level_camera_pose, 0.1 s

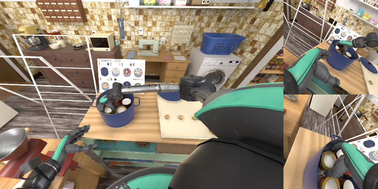R -212 491 383, 1 100 2, -88 0 48, 61, tips 13 7 124, 24 83 125, 7 83 125, -10 43 56, -22 42 51. L -230 431 185, 69 47 55, 63 0 -78, 90, tips 15 6 124, 21 -100 125, 4 -100 125, -13 -100 122, -28 -100 105. Base. Head -32 42. Camera 600, 0 68 73, 100 -1 0
R447623346501600502412500548061t500500500i500500500m500500500r500500500l500500500 L443608296569547555563500422090t500500500i500500500m500500500r500500500l500500500 B500500500 E500500

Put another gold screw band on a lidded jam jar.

R447624346501600502429500570046t503536493i499481497m500484497l501500500 L442608296i500501500
